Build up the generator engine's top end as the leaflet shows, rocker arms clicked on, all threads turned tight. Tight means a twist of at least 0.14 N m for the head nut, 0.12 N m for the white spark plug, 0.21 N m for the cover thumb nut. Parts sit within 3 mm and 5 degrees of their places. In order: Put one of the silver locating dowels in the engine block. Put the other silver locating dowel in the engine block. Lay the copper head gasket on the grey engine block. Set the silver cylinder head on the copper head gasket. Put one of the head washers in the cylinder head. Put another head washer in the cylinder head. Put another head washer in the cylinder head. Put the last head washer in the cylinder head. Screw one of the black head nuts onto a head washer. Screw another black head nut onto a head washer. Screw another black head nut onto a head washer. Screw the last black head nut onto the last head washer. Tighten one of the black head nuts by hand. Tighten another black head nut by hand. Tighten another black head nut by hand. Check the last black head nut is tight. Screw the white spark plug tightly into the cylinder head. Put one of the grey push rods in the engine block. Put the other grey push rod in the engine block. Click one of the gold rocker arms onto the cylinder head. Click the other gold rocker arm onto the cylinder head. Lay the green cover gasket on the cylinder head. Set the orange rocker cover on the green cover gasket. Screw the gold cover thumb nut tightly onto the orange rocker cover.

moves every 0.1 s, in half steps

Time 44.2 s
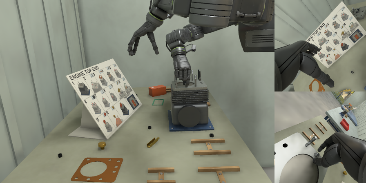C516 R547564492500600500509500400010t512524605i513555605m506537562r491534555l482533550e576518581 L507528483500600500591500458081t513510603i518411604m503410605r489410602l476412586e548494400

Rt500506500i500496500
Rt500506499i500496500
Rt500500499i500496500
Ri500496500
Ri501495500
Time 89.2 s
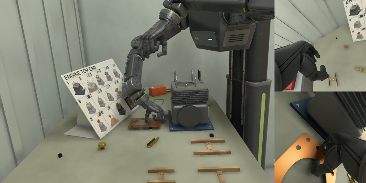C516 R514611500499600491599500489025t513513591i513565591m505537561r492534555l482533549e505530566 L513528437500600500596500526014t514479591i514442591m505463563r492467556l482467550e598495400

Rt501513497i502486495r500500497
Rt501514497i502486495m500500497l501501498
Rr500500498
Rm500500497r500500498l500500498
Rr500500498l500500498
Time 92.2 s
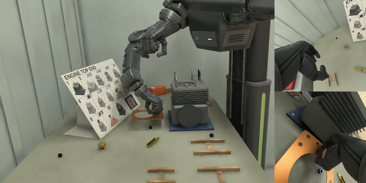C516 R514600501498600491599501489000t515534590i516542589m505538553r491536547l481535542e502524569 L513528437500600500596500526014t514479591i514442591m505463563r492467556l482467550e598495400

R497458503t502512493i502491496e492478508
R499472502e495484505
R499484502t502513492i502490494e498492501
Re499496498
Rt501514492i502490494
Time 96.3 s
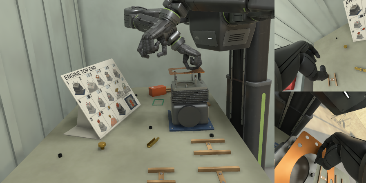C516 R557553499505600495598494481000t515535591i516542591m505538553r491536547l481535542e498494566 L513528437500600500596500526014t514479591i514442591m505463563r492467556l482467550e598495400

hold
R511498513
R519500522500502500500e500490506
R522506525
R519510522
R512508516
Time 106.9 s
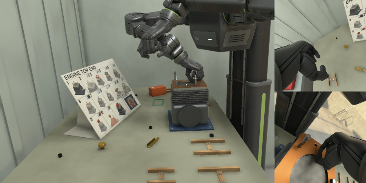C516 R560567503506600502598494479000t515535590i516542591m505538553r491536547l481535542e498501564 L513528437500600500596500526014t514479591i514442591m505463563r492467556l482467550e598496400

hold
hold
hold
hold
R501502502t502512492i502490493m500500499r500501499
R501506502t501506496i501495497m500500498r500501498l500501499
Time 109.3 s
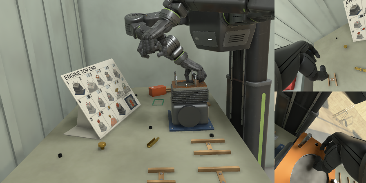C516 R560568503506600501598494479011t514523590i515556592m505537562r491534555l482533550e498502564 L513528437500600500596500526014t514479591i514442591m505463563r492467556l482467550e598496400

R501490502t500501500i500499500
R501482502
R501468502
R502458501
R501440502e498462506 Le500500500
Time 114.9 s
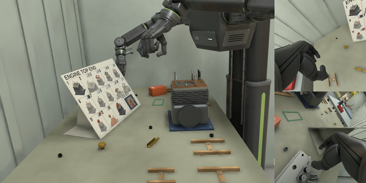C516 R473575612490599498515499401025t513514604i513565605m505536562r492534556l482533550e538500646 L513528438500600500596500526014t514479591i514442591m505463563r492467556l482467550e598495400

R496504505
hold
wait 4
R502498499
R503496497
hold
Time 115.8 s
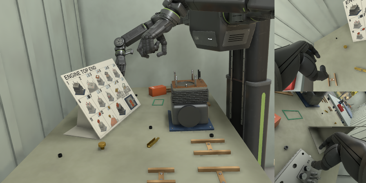C516 R473575613489599498514500401025t513514604i513565605m505536562r492534556l482533550e537500646 L513528438500600500596500526014t514479591i514442591m505463563r492467556l482467550e598495400

hold
hold
R502500501
R502510501e496510499 L502510499e498514499
R502526499e496526499 L502526499e498530499
R502544499e494540498 L502544501e498544499
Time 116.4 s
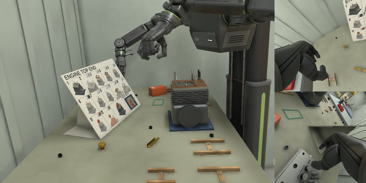C516 R473577613489599498514500401025t513514604i513565605m505536562r492534556l482533550e537501646 L513530437500600500596500526014t514479591i514442591m505463563r492467556l482467550e598497400

R502556499e495550496 L502556501e500552500
R502556501e495552496 L502556501e500552500
R502544501e498548499 L502546499e498548499
R502526499e502536501 Le498536501
hold
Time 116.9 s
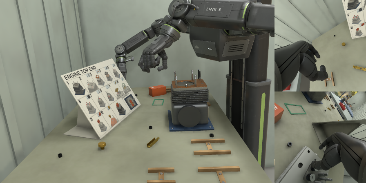C516 R473587613490599498514500401025t513514604i513565605m505536562r492534556l482533550e537511646 L513539437500600500596500526014t514479591i514442591m505463563r492467556l482467550e598506400

hold
L502500501
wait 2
R504502501
R506504502
R506504502
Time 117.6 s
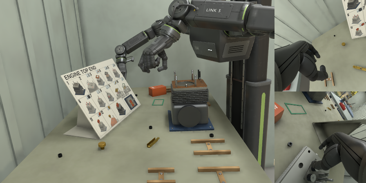C516 R473587613489599498514500401025t513514604i513565605m505536562r492534556l482533550e537512646 L513540438500600500596500526014t514479591i514442591m505463563r492467556l482467550e597507400

hold
hold
hold
R503514503
R507528506
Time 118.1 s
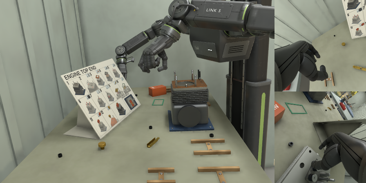C516 R473589613489599498514500401025t513514604i513565605m505536562r492534556l482533550e537512646 L513540438500600500596500526014t514479591i514442591m505463563r492467556l482467550e597507400

R507544504
R506552502
R504554501
R502548501
R502532501502502501500
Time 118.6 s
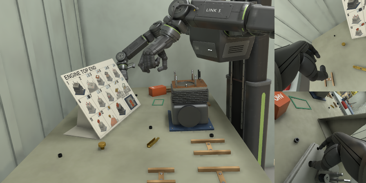C516 R474599614490599498514500401025t513514604i513565605m505536562r492534556l482533550e534515644 L513540438500600500596500526014t514479591i514442591m505463563r492467556l482467550e597507400

hold
hold
R502500501500500500500
hold
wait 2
R502502499
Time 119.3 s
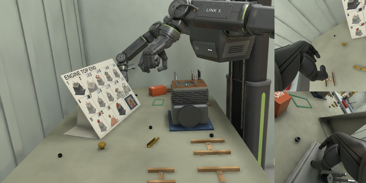C516 R474600614490599499514500401025t513514604i513565605m505536562r492534556l482533550e533515644 L513540438500600500596500526014t514479591i514442591m505463563r492467556l482467550e597507400

R502504499
R502506499
R502506501
R502506501
hold
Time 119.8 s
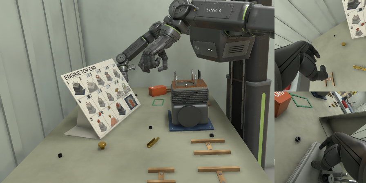C516 R474601614490599498514500401024t513514604i513565605m505536562r492534556l482533550e533516643 L513540437500600500596500526014t514479591i514442591m505463563r492467556l482467550e597507400

hold
hold
R502506501496498499500i500501501
R500508500490500497500
R499508498490508499500
R495506495494518500500
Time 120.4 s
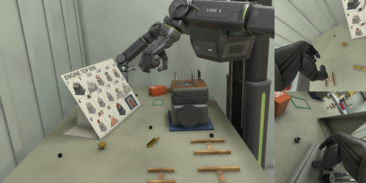C516 R474601613491599494512495401024t513513604i513563606m505536562r492534556l482533550e532516643 L513540437500600500596500526014t514479591i514442591m505463563r492467556l482467550e597507400

R493504490498528501500
R489504487500534500500i499503500
R486504484500540500500i498504500
R484504483500542500500i497506500
R484504483500544500500i497507500
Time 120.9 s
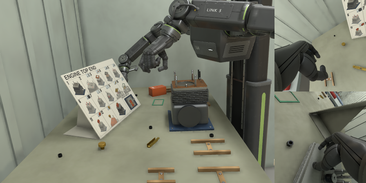C516 R472601611489599495489494401024t509512604i515561605m505536562r492534556l482533550e535516645 L513540438500600500596500526014t514479591i514442591m505463563r492467556l482467550e597507400

R484504483502544501500t504501500i497508500
R483504485501544502500i496509500
R481504484501546502500t507501501
R481504486499546502500t508501501i495510500
R480504488500546500500t510500501
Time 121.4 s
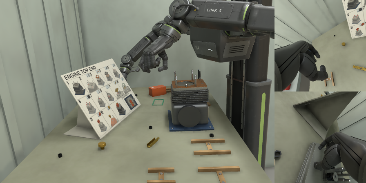C516 R469601608488599499461494408022t507515604i514563605m505536562r492534556l482533550e538515646 L513540437500600500596500526014t514479591i514442591m505463563r492467556l482467550e597507400

R480504490500546500500t511500501i494510500
R480504490500546500500t513499501
R479504492500546500500t514498501i493509500
R479506494499546502500t515497501
R478506496499546502500t516496500i493509500
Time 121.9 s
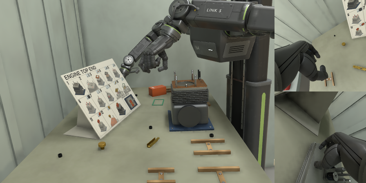C516 R465601606488599503437495423021t507516604i513565605m505536562r492534556l482533550e538514646 L513540437500600500596500526014t514479591i514442591m505463563r492467556l482467550e597507400

R478506498499546502500t518495500
R478506498500546500500t519495500
R477506500498546499500t520495500
R476506504498546499500t521495500i494510499
R475506508500546500500t522495500i494512499
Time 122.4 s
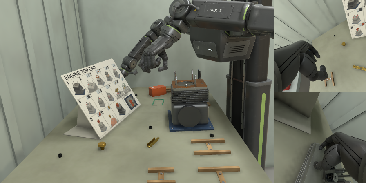C516 R462601605489599505419494441022t507515604i513563606m505536562r492534556l482533550e535512645 L513540437500600500596500526014t514479591i514442591m505463563r492467556l482467550e597507400

R472506511500548500500t523495500
R472506511502548501500t523495499i493513499
R474504511500550500500t523495499
R474504511499548502500i493514499
R476504512499548502500
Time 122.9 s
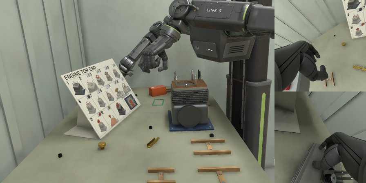C516 R456601606491599508405494469023t513515604i513564605m505536562r492534556l482533550e534516644 L513540437500600500596500526014t514479591i514442591m505463563r492467556l482467550e597507400

R478504513502548501500t521495499
R478504513502548501500i493514499
R480504513502548501500t519494499i492514498
R479504515499548502500i492514498
R479504515499548502500t517493499i493514498
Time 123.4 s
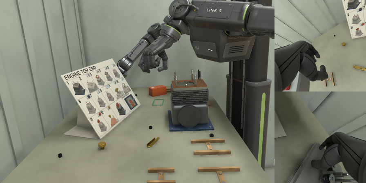C516 R452601608494599511400494498023t515515604i512564605m505536562r492534556l482533550e530518641 L513540437500600500596500526014t514479591i514442591m505463563r492467556l482467550e597507400

R481504516500548500500t516493499i493514498
R481504517502548501500t515493499i493515498
R481504517502548501500t514492499
R482504520502548501500t513492500
R484504520499548502500t512492500
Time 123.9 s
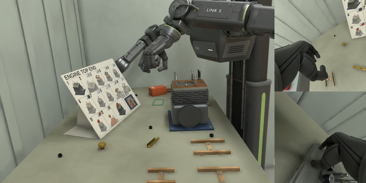C516 R448601611497599512404494527023t515514604i512564605m505536562r492534556l482533550e526520638 L513540437500600500596500526014t514479591i514442591m505463563r492467556l482467550e597507400

R486504521499548502500t511492500i494515499
R488506522502548501500t510491500i494516499
R487506523502548501500
R487506525502546501500t510491500
R489504526500546500500t510491500
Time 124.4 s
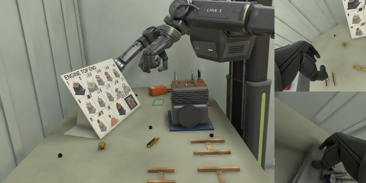C516 R446601614500599513416493553024t513514604i512564605m505536562r492534556l482533550e522522634 L513540437500600500596500526014t514479591i514442591m505463563r492467556l482467550e597507400

R489506524500542500500t510491500
R492506521500536500500i495517499
Rt510491500
hold
hold
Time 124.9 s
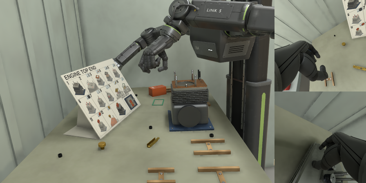C516 R444601617502599513426493566023t513515604i512565606m505536562r492534556l482533550e519523631 L513540437500600500596500526014t514479591i514442591m505463563r492467556l482467550e597507400

Rt509490500i495517498
hold
Rt508489500
R501498502500500500500t508488500i496516498
R501490502500504500500
R501478502i497516498
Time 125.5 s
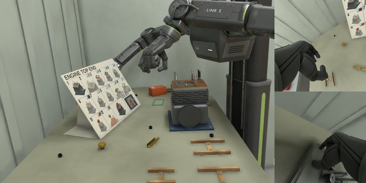C516 R444600617502599512426493567024t514515604i512567605m505536562r492534556l482533550e519523631 L513540437500600500596500526014t514479591i514442591m505463563r492467556l482467550e597507400

R501458502t507487500
R500440500i498513499
R501438498t500497500i502491501
R502448499t494507500i503486501
R502466499t493509500i503487501
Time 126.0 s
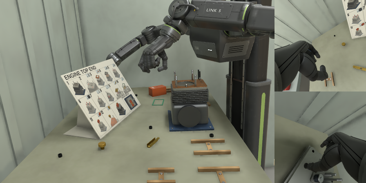C516 R444591617502599512427493568036t517506604i511572605m505536562r492534556l482533550e521520633 L513540437500600500596500526014t514479591i514442591m505463563r492467556l482467550e598507400

Rt495507500
Rt498504500
Ri500499500
Ri500499500
R502498501
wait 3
R501498502
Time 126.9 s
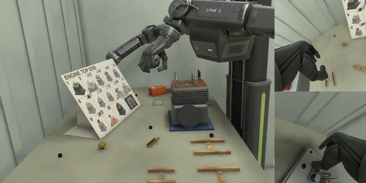C516 R444589617502599512427493568025t513513604i513565605m505536562r492534556l482533550e521519634 L513540437500600500596500526014t514479591i514442591m505463563r492467556l482467550e598507400

hold
hold
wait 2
Rt500497501i500504501m500500504r500500501
Rt500490501i502511501m499502518r500497509l500499503
Rt500483500i504519500m498520535r498510534l501500521
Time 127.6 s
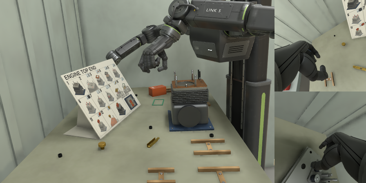C516 R444589618502599512427493568031t513510605i513570606m505536568r492533558l482533551e521519634 L513540437500600500596500526014t514479591i514442591m505463563r492467556l482467550e598507400

Rt500480498i505518498m498547537r498540545l498520538
Ri503512498m499545524r497555534l494550533
Rm500533507r499541514l493552514
Rm500516500r500524500l497531498
Rl500511495
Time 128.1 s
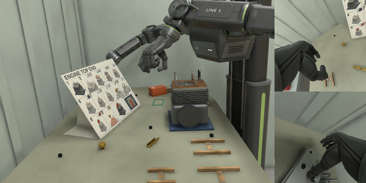C516 R444589618502599512427493568081t513490603i517588604m503586605r489584604l477581589e521519634 L513540437500600500596500526014t514479591i514442591m505463563r492467556l482467550e598507400

Rl500506497
hold
Rl499505497
hold
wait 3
R498498514502494501500t500508501i500494501m500496500r500497500l500496502
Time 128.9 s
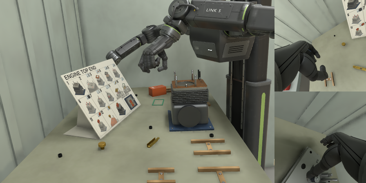C516 R444589618502599512427493568081t513490603i517589604m503590605r489589603l477585587e521519634 L513540437500600500596500526014t514479591i514442591m505463563r492467556l482467550e598507400

R495496532501484502500t500514501i500489501m500490500r500491500l500491504
R489492563502470507500t500515501i500486501m500488500r500489500l500488504
R484490593501458511500t500512500i500489500m500488500r500489500l500488502
R482488617501446513500t500512500i500489500m500488500r500489500l500489500
R480486631500438515500t500513500i500490500m500488500r500489500
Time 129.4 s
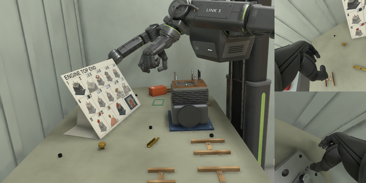C516 R441588630496599513415490552051t513508605i517571606m503574605r489575603l477567593e528517640 L513540437500600500596500526014t514479591i514442591m505463563r492467556l482467550e598507400

R484484626501432517500t500513500i500489500m500488500r500489500l499492499
R492482612499432518500t500511500i500488500m500488500r500488500l500496500
R500482583500440516500t500503500i500494500m500489500r500488500l500495500
R505482557498450516500t500503500i500494500m500495500r500494499l500496500
R508484540498460514500t500500499i500498500m500500499r500495499l500497500
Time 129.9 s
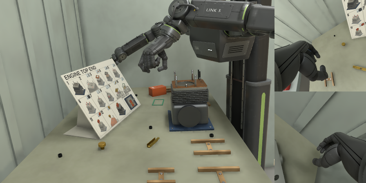C516 R439586650483598507402482512024t513521605i517557606m503557605r489558602l477559592e537515646 L513540438500600500596500526014t514479591i514442591m505463563r492467556l482467550e597507400

R508486529499464512500t501511497i500492498m500499499
R511488526499464512500t500501500i500498500m500499500
R515488521497462512500t501511497i500493498m500496499
R519488516497458512500t502519493i500490496m500493498
R523484508494450513500t499497501i500503500m500499500
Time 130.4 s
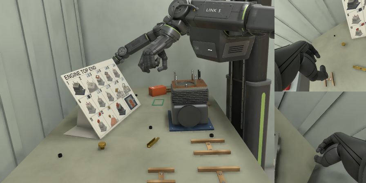C516 R441584655476597499404476487005t514534601i517548603m503554604r489555602l477557592e540516647 L513540438500600500596500526014t514479591i514442591m505463563r492467556l482467550e597507400

R527482501493440517500t499490503
R538480482491436518500m500503502
R549482458491434518500
R558484439492444514500
R557488429493458510500
